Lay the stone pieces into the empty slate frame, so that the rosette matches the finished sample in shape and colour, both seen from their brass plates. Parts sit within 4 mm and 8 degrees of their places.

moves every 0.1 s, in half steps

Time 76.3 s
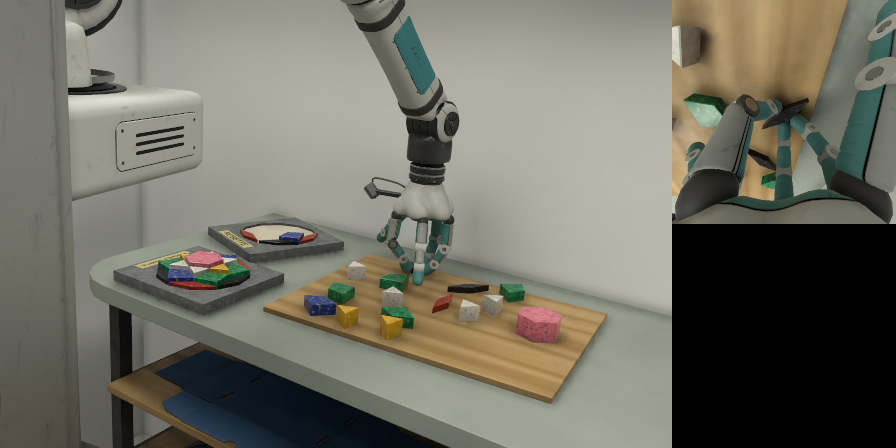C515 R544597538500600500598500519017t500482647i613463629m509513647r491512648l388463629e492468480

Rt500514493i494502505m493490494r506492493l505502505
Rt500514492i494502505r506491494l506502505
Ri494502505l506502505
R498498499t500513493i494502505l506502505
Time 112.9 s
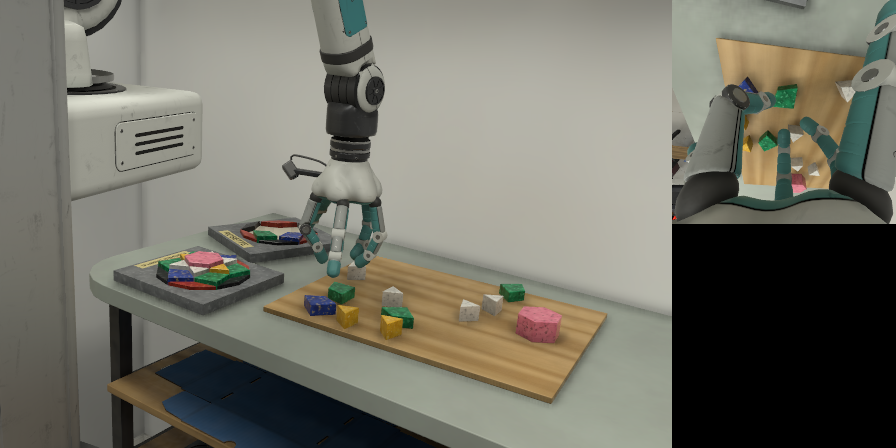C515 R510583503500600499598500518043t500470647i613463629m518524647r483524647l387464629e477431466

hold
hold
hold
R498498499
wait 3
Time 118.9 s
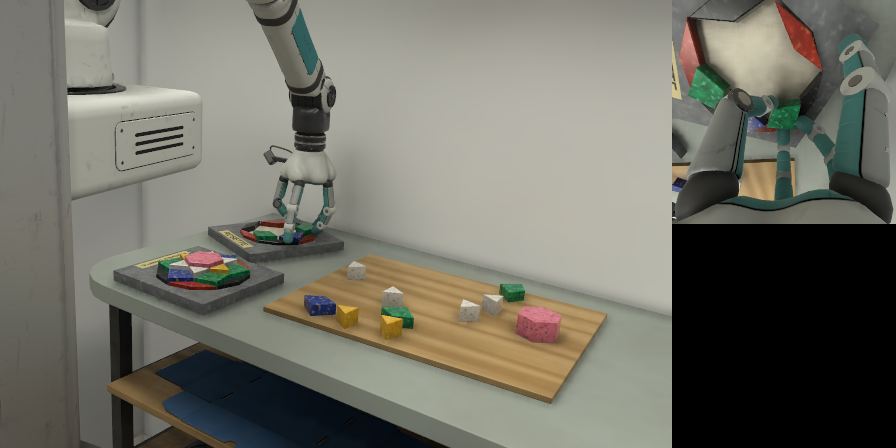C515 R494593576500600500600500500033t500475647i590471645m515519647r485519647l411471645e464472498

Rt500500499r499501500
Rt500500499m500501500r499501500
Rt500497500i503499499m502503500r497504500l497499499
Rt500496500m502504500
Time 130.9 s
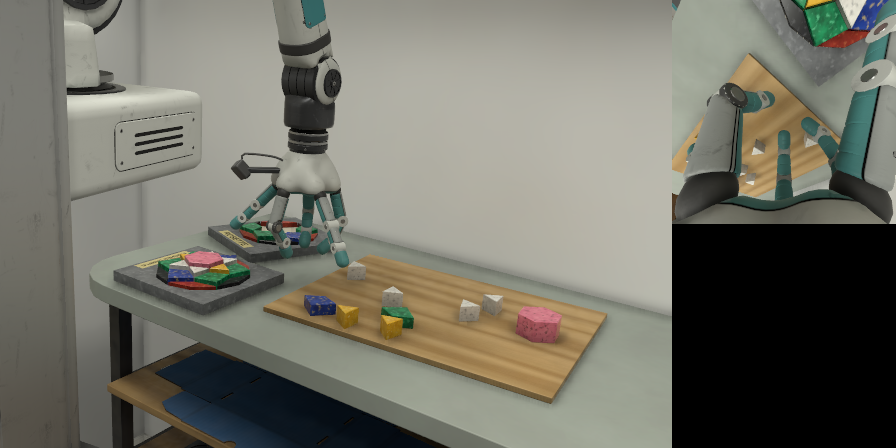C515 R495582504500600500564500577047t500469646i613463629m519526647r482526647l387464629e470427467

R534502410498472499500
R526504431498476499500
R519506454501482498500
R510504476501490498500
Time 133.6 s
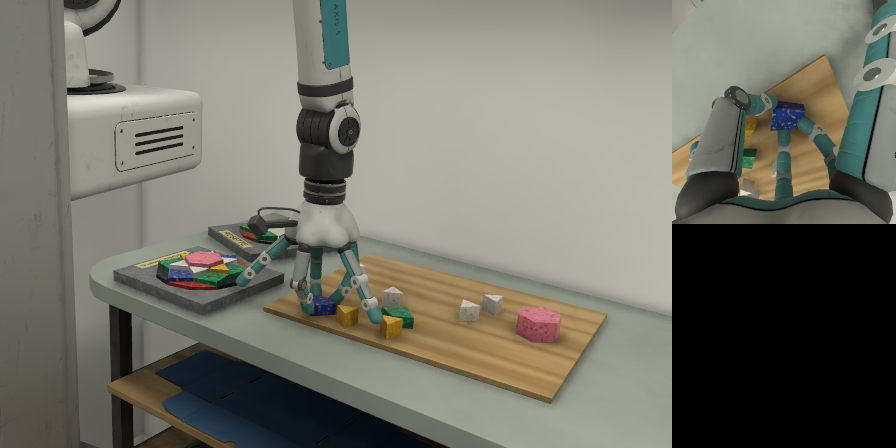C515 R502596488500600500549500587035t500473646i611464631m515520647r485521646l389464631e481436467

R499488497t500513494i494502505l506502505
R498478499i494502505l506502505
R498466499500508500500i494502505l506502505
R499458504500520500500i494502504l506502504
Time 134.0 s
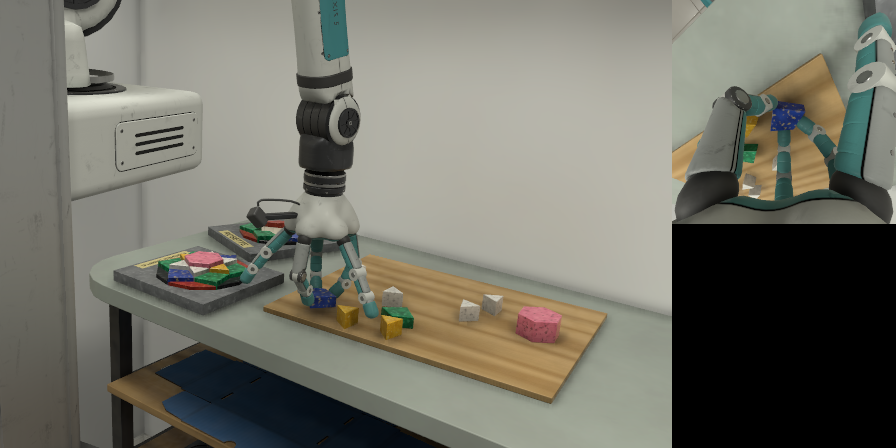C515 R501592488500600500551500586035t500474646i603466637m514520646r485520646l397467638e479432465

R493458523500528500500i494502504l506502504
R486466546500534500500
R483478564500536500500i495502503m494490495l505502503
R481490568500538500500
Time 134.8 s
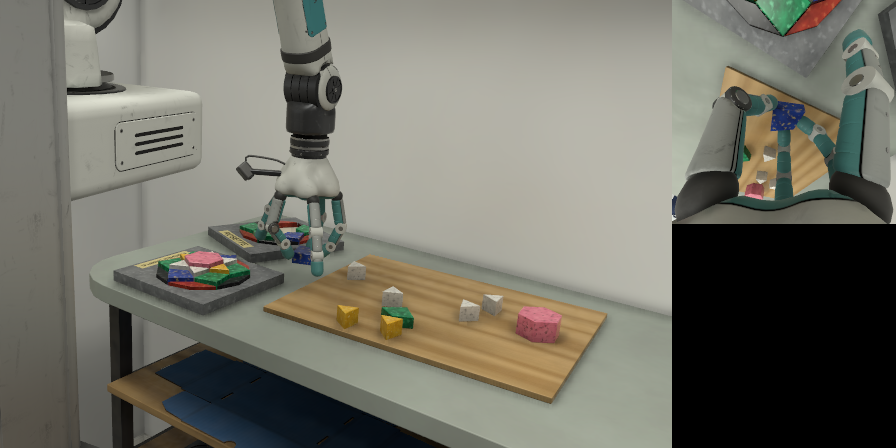C515 R494585513500600499587500549035t500474646i593470644m515520646r485520646l407470644e469432472

R481498568502538501500i498501501l504501502
R480498567500536500500
R481498570500536500500
R481498570502536501500i498501501r506491495
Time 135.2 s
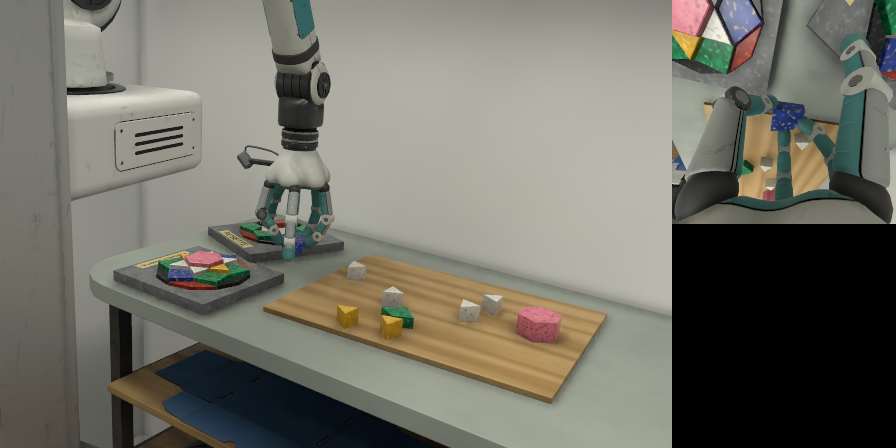C515 R490585529500600499598500522035t500474646i591471645m515520646r485520646l411471645e465436479

R481498568502536501500
R481498568502536501500
R481498568502538501500
R481496568500538500500
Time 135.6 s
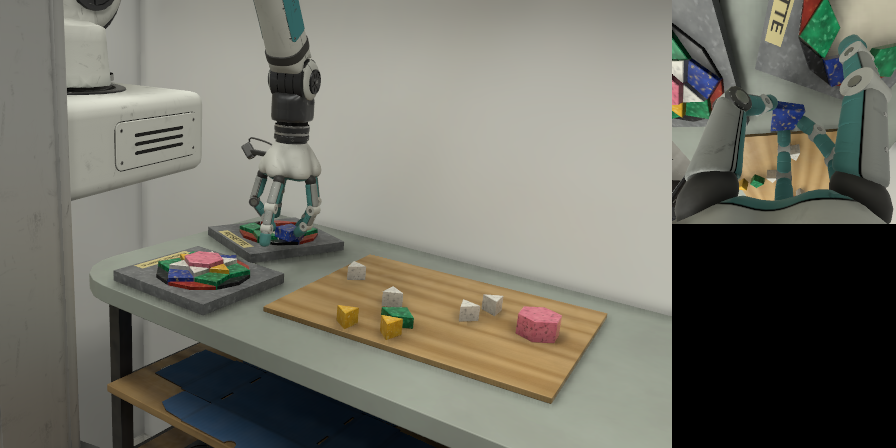C515 R486585544500600500600500494035t500474646i590471645m515520646r485520646l411471645e462442485

R481498568500536500500
R481498568503536499500
R481498568503536499500
R481496568502536501500
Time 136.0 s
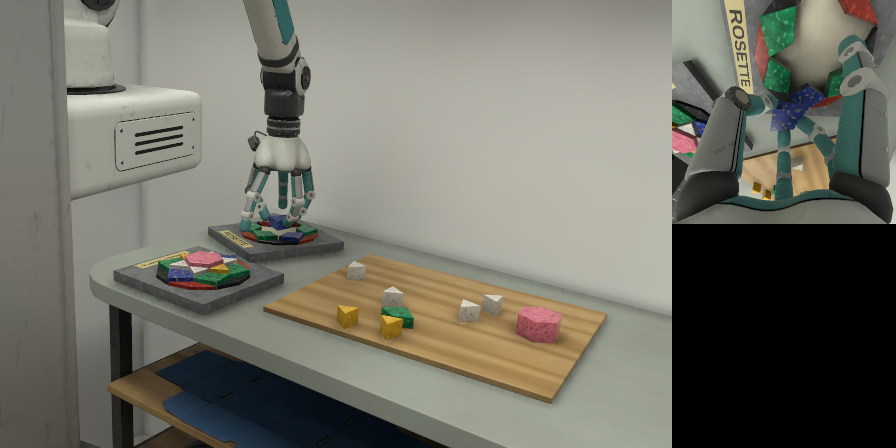C515 R482585560500600500594500467035t500474646i589471645m515520646r485520646l411471645e459450491

R480498567502536501500
R481498568500538500500
R482498566500538500500m495490495r505491496
R483500564502536501500
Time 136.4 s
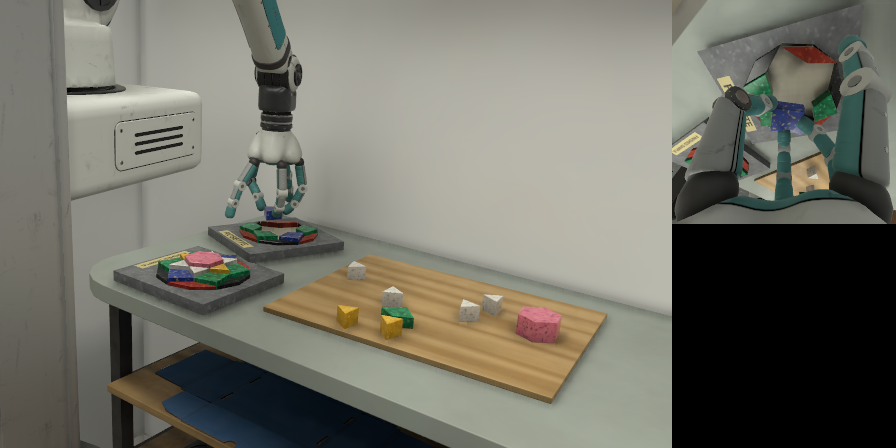C515 R477585576500600499581499441035t500474646i589471645m515520646r485520646l411471645e456461497

R485504554502536501500
R487510542503536499500
R494512526503530499500
R498512510502522501500
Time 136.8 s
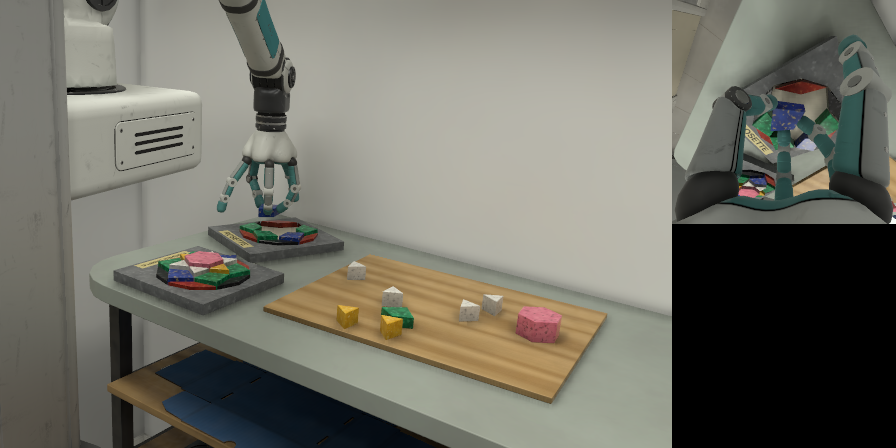C515 R474587586500600500563500423035t500474646i589471645m515520646r485520646l411471645e454471500

R499508502500512500500
R501502498500504500500
hold
R501496496
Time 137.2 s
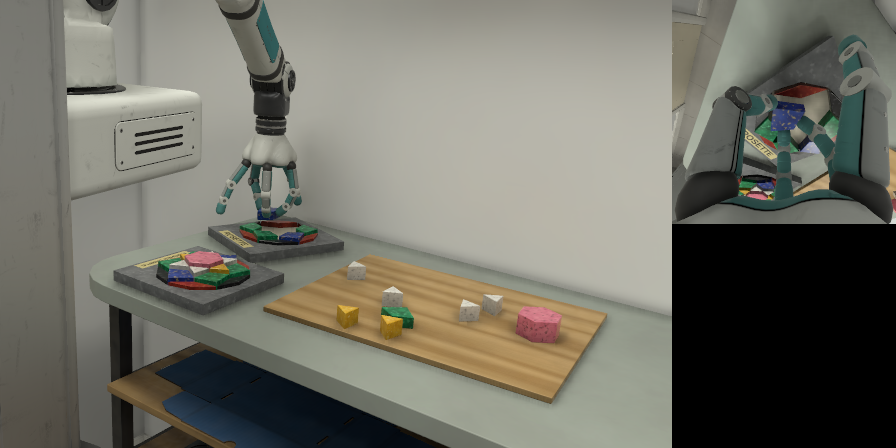C515 R474588586500600500559500419035t500474646i589471645m515520646r485520646l411471645e454473501

hold
hold
R501496496
hold
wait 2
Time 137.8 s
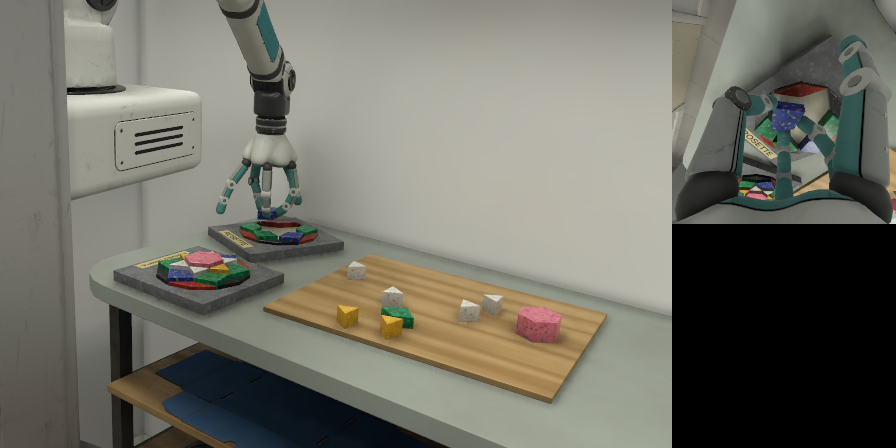C515 R474588586500600500559500419035t500474646i589471645m515520646r485520646l411471645e454472501

R501504496
R501510496
R503516497500502500500
R503518499
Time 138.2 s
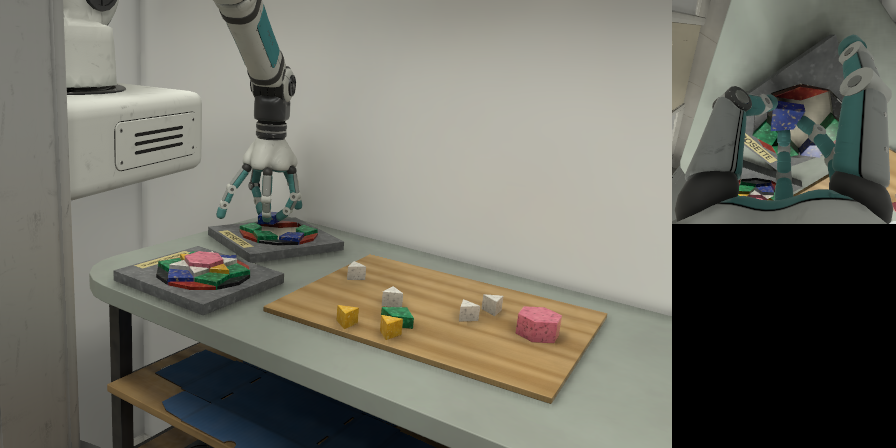C515 R475591586500600500558500419035t500474646i589471645m515520646r485520646l411471645e454474501

R501516496
R499510497
R497502503502504501500
R493500508500510500500t500510496m496493497r503493497
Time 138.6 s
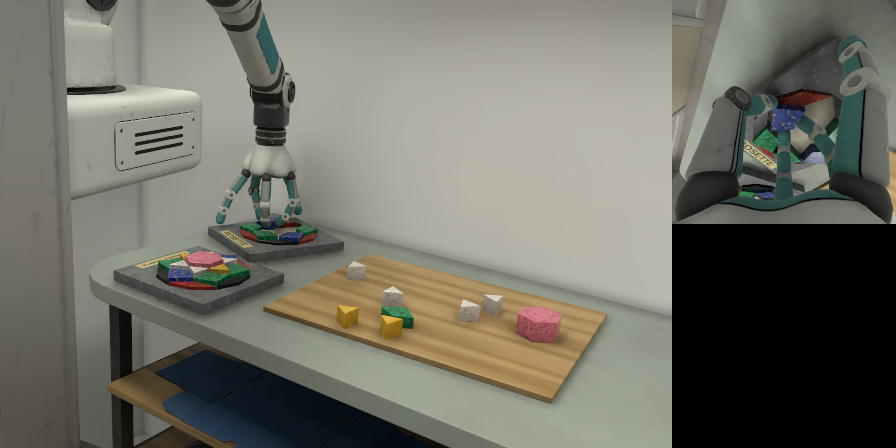C515 R474593587500600500556500417035t500474646i589471645m515520646r485520646l411471645e454477502

R494500504500508500500t500503499m499498499r501497499
Rt500499500m500501500r500501500
R501498498r500501500
Rt500499500m501500500r500501500
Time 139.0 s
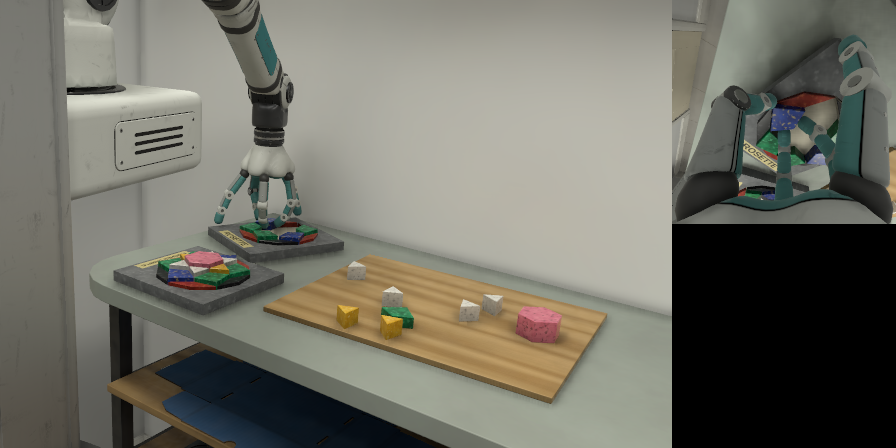C515 R473594587500600500554500416038t500472646i589471645m516521647r485522647l411471645e454478502

Rm501500500r499500500
Rt500497500m502502500r498502500
Rm502503499r498503499
R501494498r498502499
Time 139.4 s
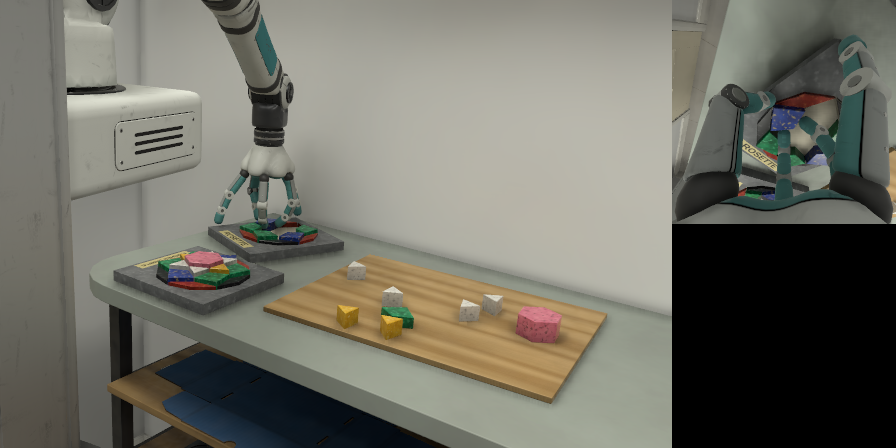C515 R473594587500600500554500416043t500469647i589471645m517523646r483524646l411471645e454478502

R500482496500494500500i510497495m502503500l490497495
R500464494500488500500t500501500i523492484m499500501r500500501l476492484
R509446478500482500500t500505500m498497501r502497501
R522436455500476500500m497496500r505494501
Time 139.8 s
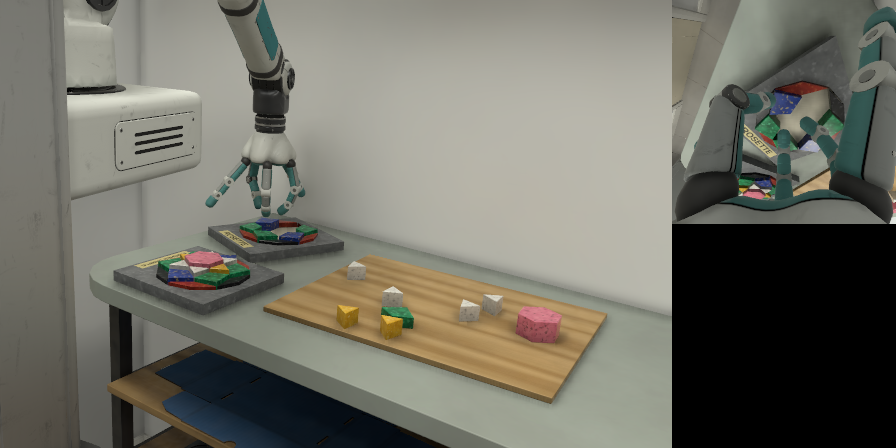C515 R475586585500600500563500422041t500472647i609464633m517523647r483523647l390464632e454471501

R535448430500474500500t500505500m496495500r503496500
R543470409500474500500t500505500m496495500r503495500
R544488401500474500500t500501499m499499499r501498499
R546494400500476500500t500505498i499501501m497496498r504495498l501500500
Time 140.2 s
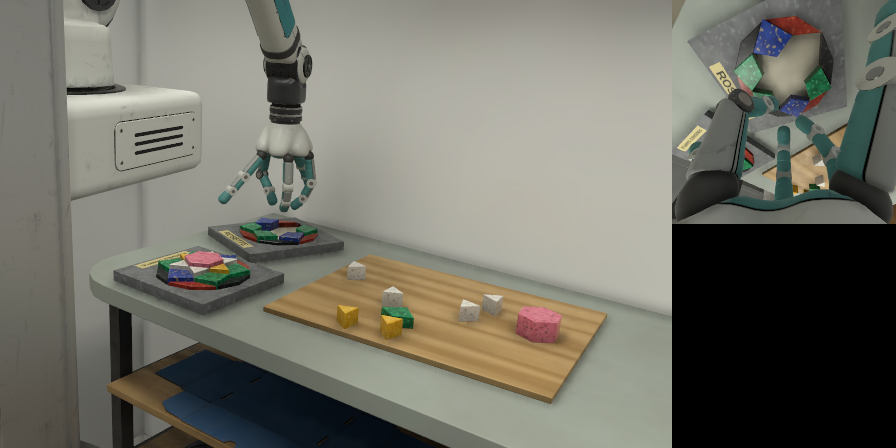C515 R483580566500600501577500436031t500476646i612463630m514519646r486519647l388463630e458452492

R547498398498476499500t500502500i501500499m499499500r501499500l500500499
R547498398497474501500t500503499i500500501m498497499r502497499l500500499
R545498399497474501500t500506497i495501504m496494497r504495497l504501503
R545498399500476500500t500498500i500500499m500501500r500501500l499500499
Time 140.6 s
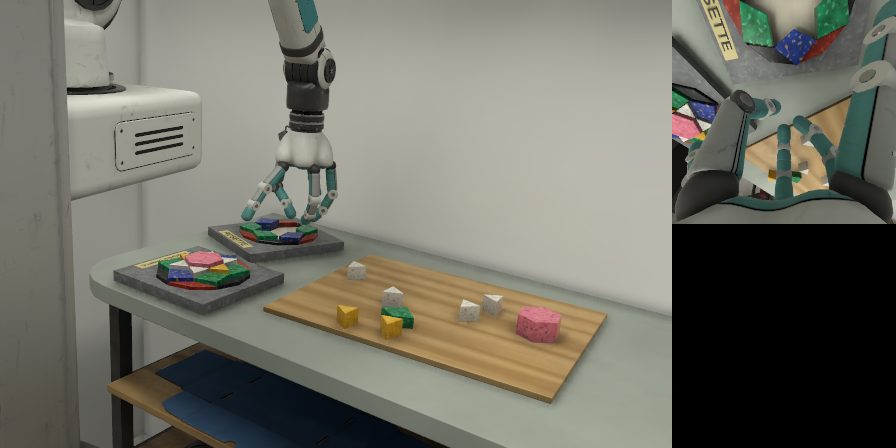C515 R492580546500600500587500450023t500480645i612464630m512516645r489516645l389464630e464442484

R546498400500474500500t500502500i499500500m499498500r501498500l499500500
R546498400498474499500t500504499i501500499m498497499r502497499l501501502
R546500400498476499500t500509496i498501502m495493496r505493496l505502504
R546500400500476500500t500497502i507498493m502503501r498503501l499500499
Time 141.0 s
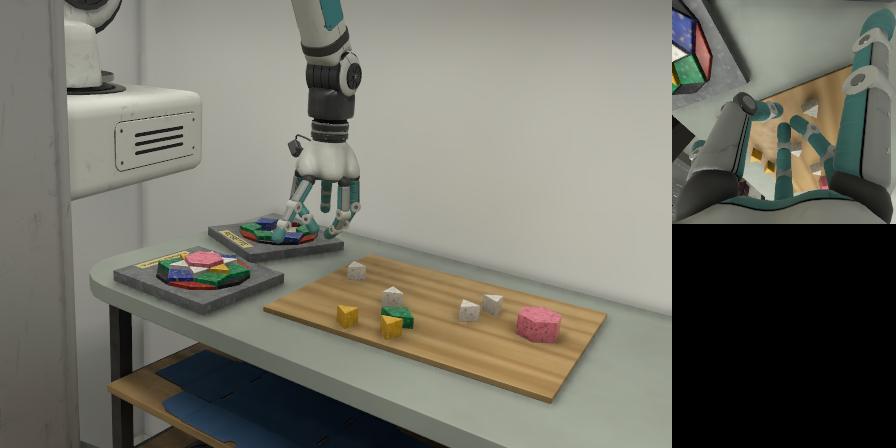C515 R504580522500600500595500470012t500486642i606466636m508511643r492511643l392465633e471434474

R546498400500474500500i508498493l497499497
R545498399498474499500i507498493
R545498399498474499500i504499496m502503502
R546498400498474499500
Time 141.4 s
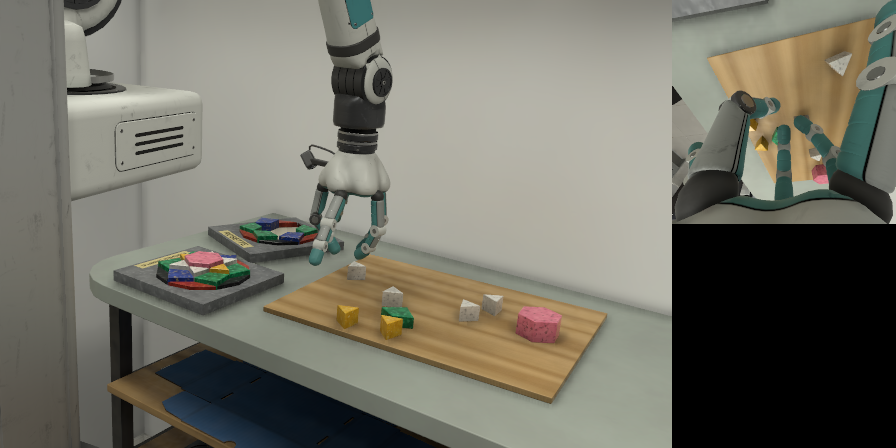C515 R514580500500600500599500490026t500479646i612464629m513517646r488517646l387464629e477430464

R545498399500474500500
R545498399500476500500
R543500403498476499500
R539502412498474499500
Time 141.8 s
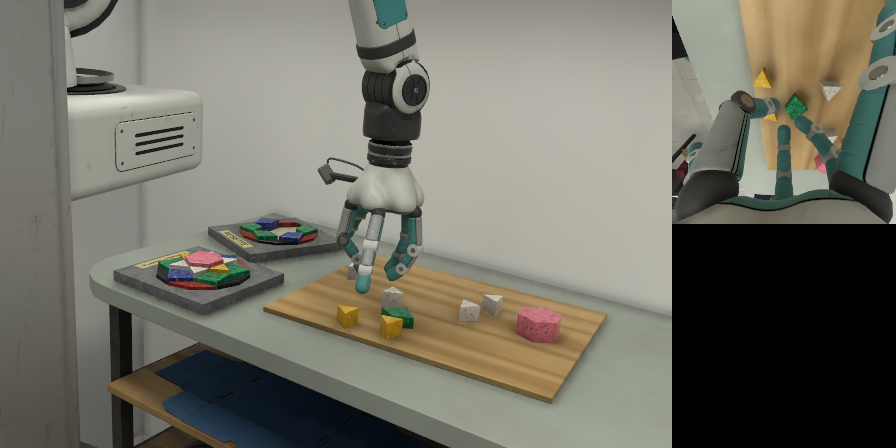C515 R523580479499600500600501509027t500479646i613464629m513518647r488517646l387464629e484427453

R529504432498478499500
R520506454499484497500
R509504478499490497500
R501500492500496500500
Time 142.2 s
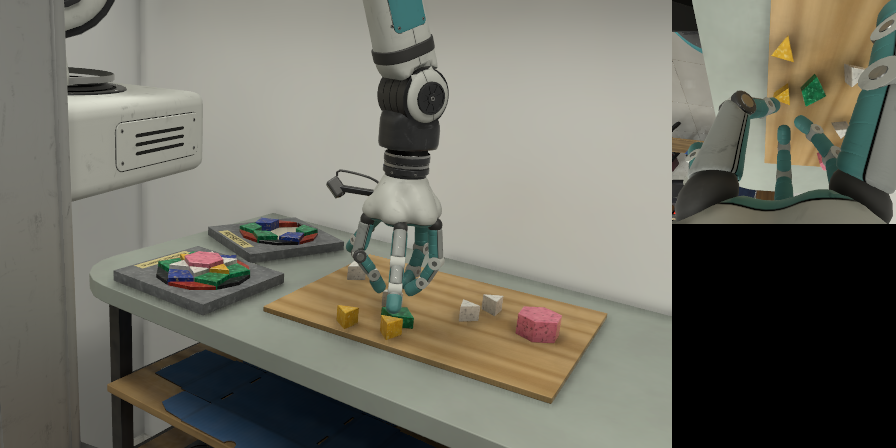C515 R527581471500600500598500519027t500479646i613464629m513518647r488517646l387464629e488428448

hold
hold
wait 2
R498498499
R496498500
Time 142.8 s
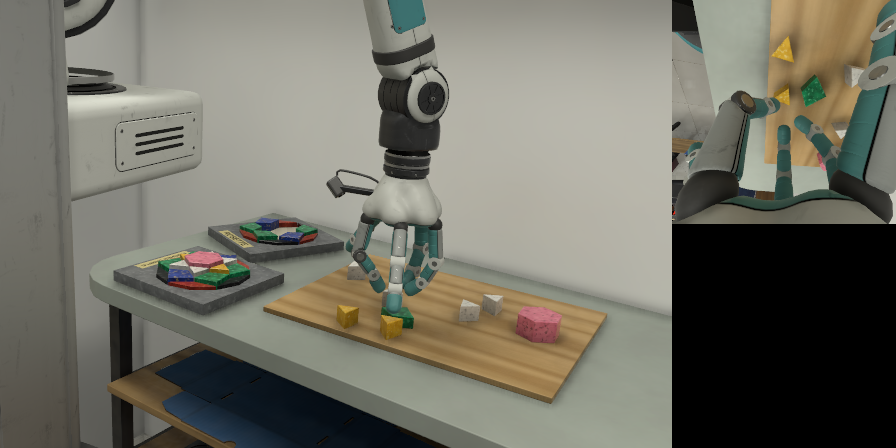C515 R527581471500600500598500519027t500479646i613464629m513518647r488517646l387464629e488428448

hold
hold
hold
R499522497500502500500
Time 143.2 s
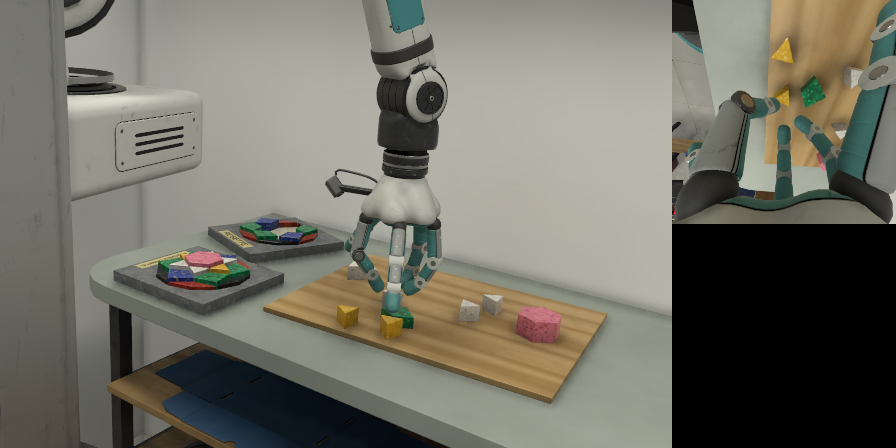C515 R527581471500600500598500519027t500479646i613464629m513518647r488517646l387464629e487428448

R499546497
R500552500500502500500
R500544500t500502500m499498500r500500501
R499530497t500505500m497496500r502497501
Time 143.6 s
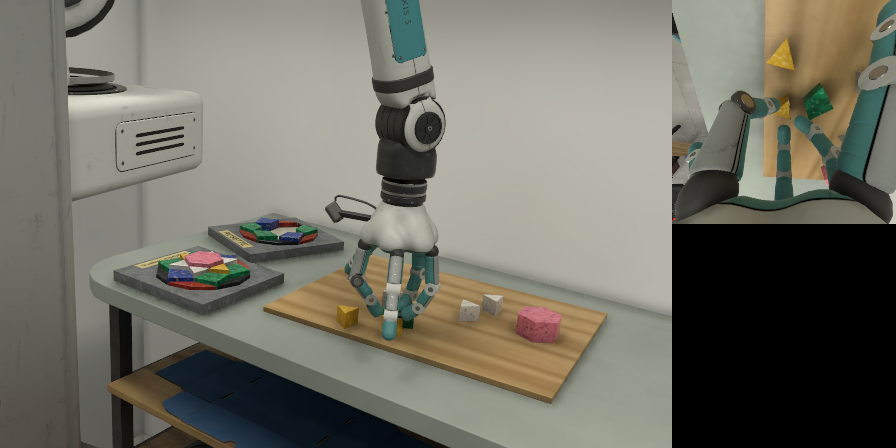C515 R527592471500600500598500518027t500479646i613464629m513518647r488517646l387464629e493435451

R499516497m497496500
Rt500505500m497495500r503495500
R498500499t500505500m497495499r504495499
R498500499t500501500m496495499r504495499
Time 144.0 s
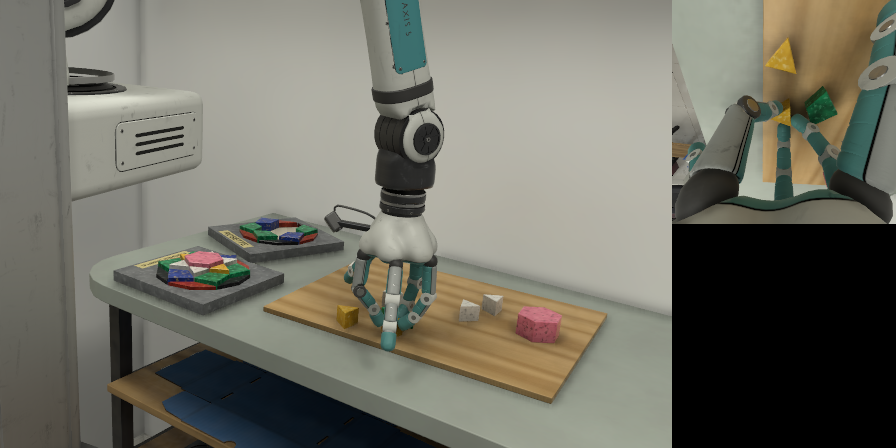C515 R527594471500600500598500518017t500484647i613464629m510513647r490514647l387464629e494437452

Rt500503498i499500501m498497498r502497498
Rt500508495i496501503m495494496r505494496l504501504
Rt500513492i494502505m493491493r507491493l506502505
R499496497t500513492i494502505r508491493
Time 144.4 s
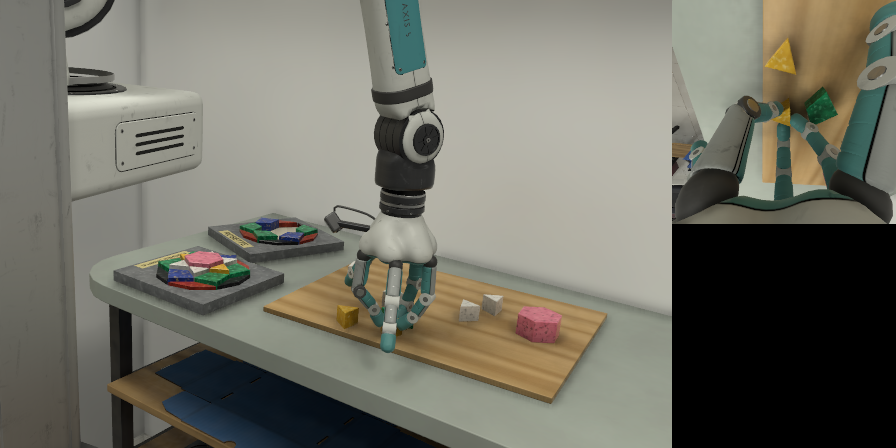C515 R527594471500600500598500518014t500485646i609465632m509512647r490512647l391465633e494437452

R499482497t500513493i494502505m492491494l506502505
R497464503i494502505l506502505
R487452523500504500500i494502504m492491494l506502505
R473452545500510500500i494502504r508491494l506502504
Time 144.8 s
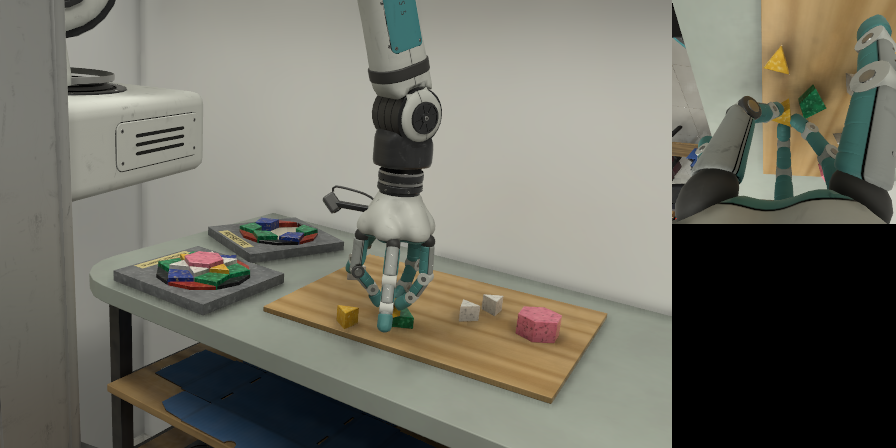C515 R525586475500600500599500516014t500485646i602467638m509512647r490513647l398467638e490432451

R461468571500514500500i493502504l506502504
R452486587500516500500i493502504l506502504
R450496592500516500500i494502504l507502504
R448498591500516500500i495502503
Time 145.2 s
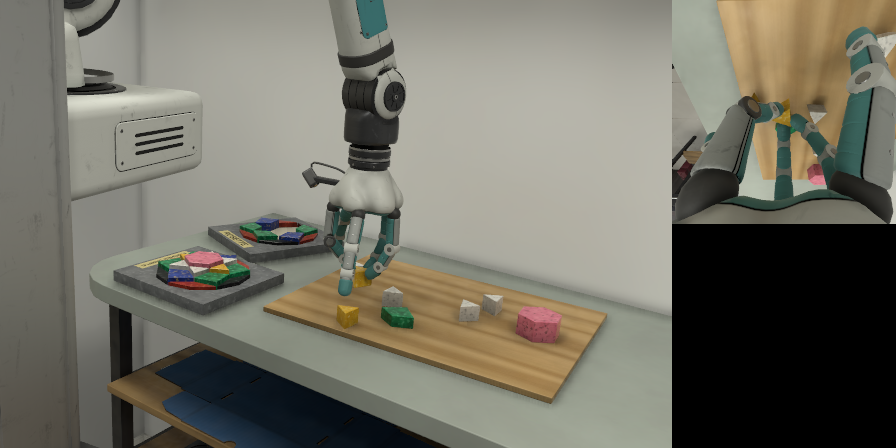C515 R517584491500600499600500505014t500486646i595469642m509512647r490513647l404469642e482430460

R450498592502516501500i495502503
R450498592502516501500i495501503l503501501
R450498592502518501500
R450498592502518501500l503501501
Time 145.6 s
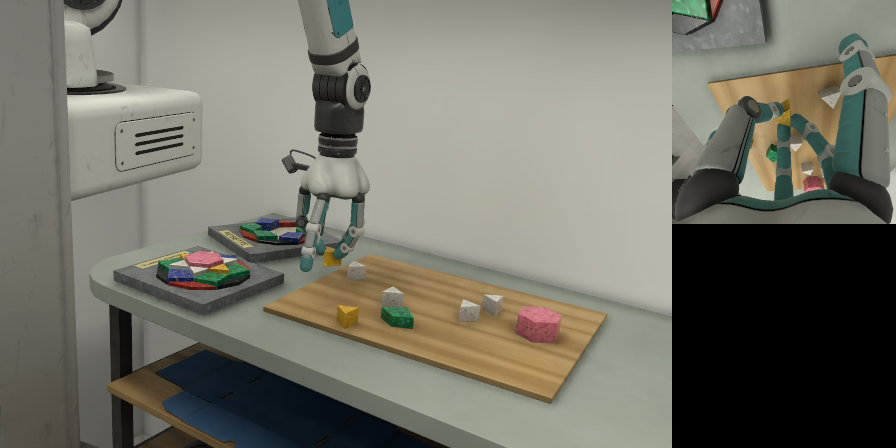C515 R504584514500600499600500491014t500486646i590471645m509512647r490513647l409471644e474433470

R451498590502516501500
R451498590502516501500
R450498592502516501500
R450498592500518500500
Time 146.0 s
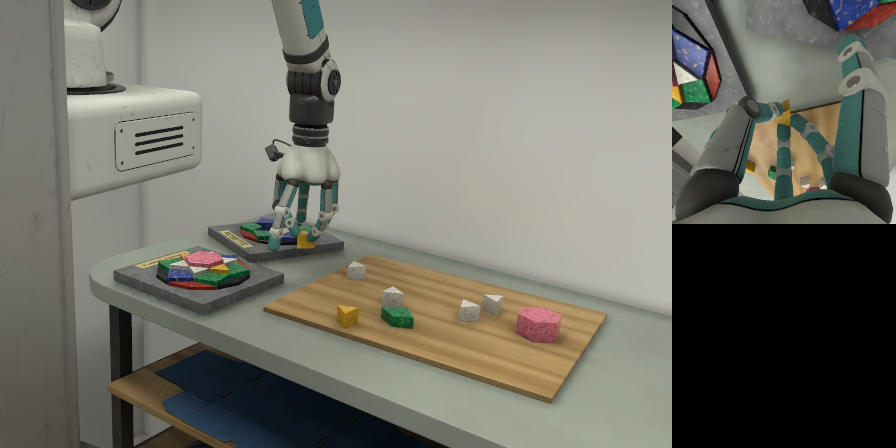C515 R493584535500600499598500478014t500486646i589471646m509512647r490513647l410471645e467438480

R451498590500518500500
R451498590502516501500
R451498590502516501500
R451498590502516501500
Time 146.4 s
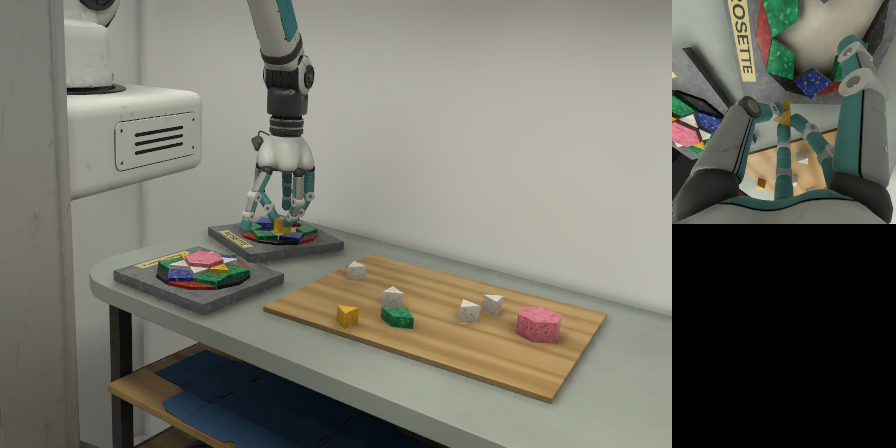C515 R484584553500600499594500467014t500486646i589471646m509512647r490513647l410471645e460446488

R455500585502516501500
R461504575502516501500
R472510553502514501500
R484514530502512501500
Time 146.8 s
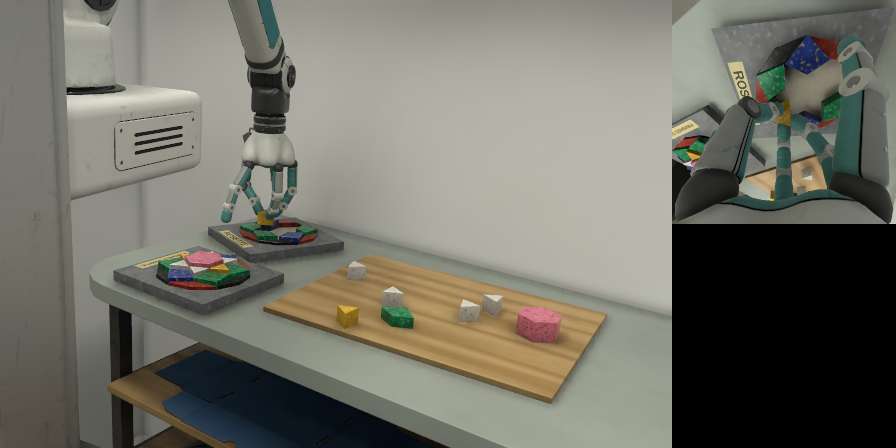C515 R475586571500600499589500455014t500486646i589471646m509512647r490513647l410471645e455456495

R494508510m491491493
hold
hold
hold
hold
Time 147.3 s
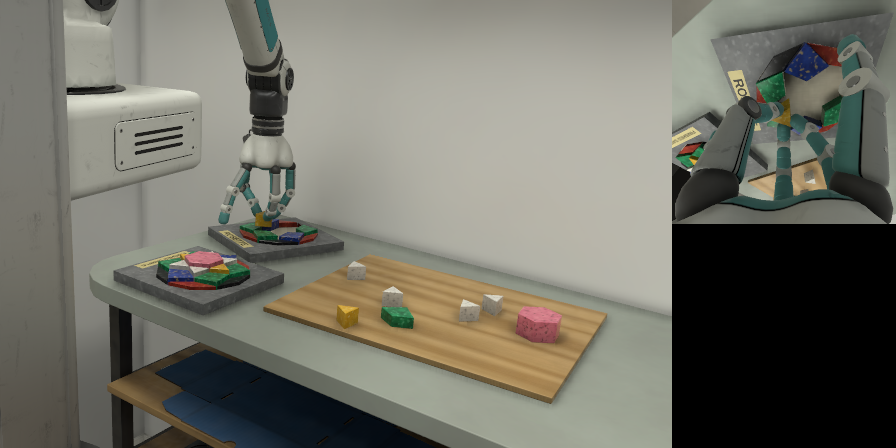C515 R474587571500600500589500454014t500486646i589471646m509512647r490513647l410471645e455457496

hold
R503498497
hold
R503498497
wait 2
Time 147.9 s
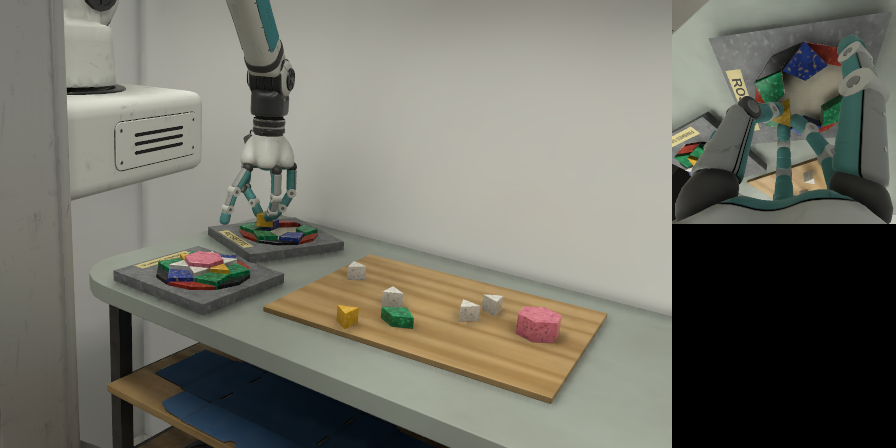C515 R474587571500600500589500454014t500486646i589471646m509512647r490513647l410471645e455457496

hold
R501502498
R499506497
R499512497
R501518498
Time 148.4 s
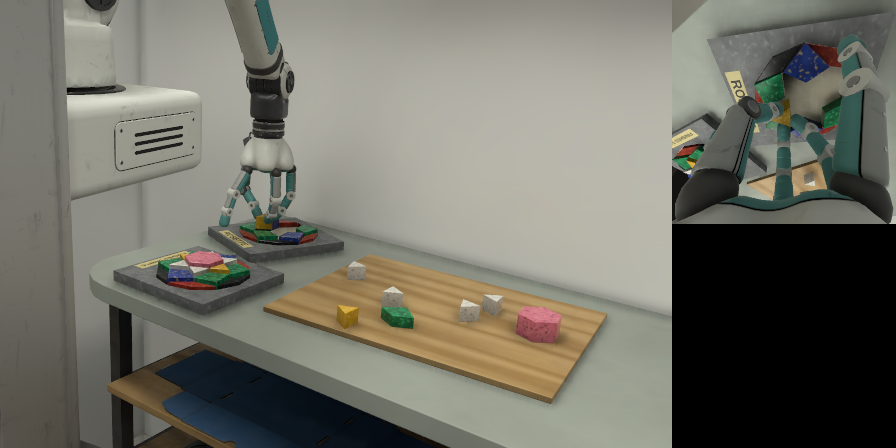C515 R474588571500600500589500454014t500486646i589471646m509512647r490513647l410471645e455459496

R501516496
R501510496
R496504494500498500500
R491502490500496500500t500509495m493493495r507493495
